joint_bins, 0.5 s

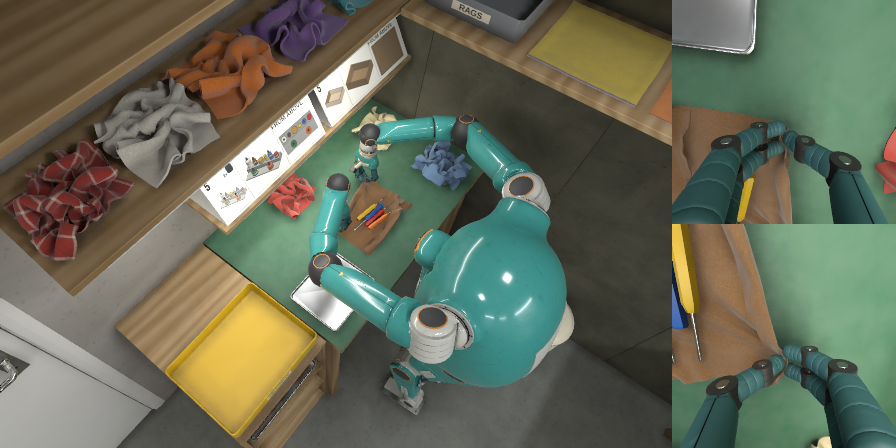R joints 71 51 -65 77 -101 82 -138, 539 -246 28, 0 0 -100, 100 -4 0, 0, tips 0 -8 144, 12 7 145, -12 7 145. L joints 82 18 -70 67 -106 85 68, 498 -27 28, 0 0 -100, 100 7 0, 0, tips 0 7 143, 12 -6 145, -12 -6 145. Torso joints 478. Base. Camera 11 637 1422, 30 -41 -86, -79 -61 1

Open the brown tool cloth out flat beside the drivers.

126 129 128 131 128 125 127 1 128 128 128 128 128 128 128 128 128 126 128 127 130 127 127 130 0 128 128 128 128 128 128 128 128 128 128 128 128 128
